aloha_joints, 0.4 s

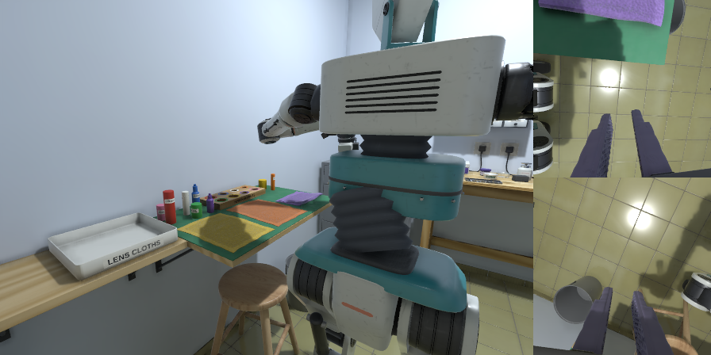R joints 90 3 -96 93 83 -79 -13, 408 88 102, 12 10 -99, -96 -24 -14, 26. L joints 57 58 -61 131 71 -96 -10, 375 222 102, 15 -3 -99, 96 24 14, 26. Torso joints 326. Base. Camera -622 -125 336, 78 59 -21, 61 -80 -1
[1.001, 1.014, -1.058, 2.289, 1.232, -1.684, -0.168, 0.20, 1.568, 0.047, -1.669, 1.627, 1.443, -1.376, -0.225, 0.20, 0.326, 0.000, 0.000, 0.000]

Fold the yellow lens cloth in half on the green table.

[1.000, 1.015, -1.057, 2.289, 1.233, -1.683, -0.170, 0.20, 1.567, 0.044, -1.670, 1.623, 1.442, -1.375, -0.226, 0.20, 0.326, 0.000, 0.000, 0.179]
